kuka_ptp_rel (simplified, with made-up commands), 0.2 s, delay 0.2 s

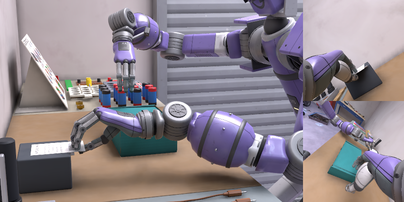R joints 114 50 -61 94 107 -82 -36, 525 -149 959, 0 0 -100, 15 99 0, 60, tips 15 10 125, 21 85 125, 4 84 125, -13 85 122. L joints 66 39 -31 100 -10 -36 56, 707 228 899, 77 -2 -64, -64 1 -77, 5, tips 15 -37 125, 21 -56 126, 4 -58 125, -13 -54 122. Torso joints 311. Base. Camera 767 1182 1197, -22 -95 -21, -97 23 -1

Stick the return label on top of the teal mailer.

R: GRIP(60.1)
L: GRIP(0.0)
L: SET_thumb({thumb_x 0.1, thumb_y -2.3, thumb_z -0.7})
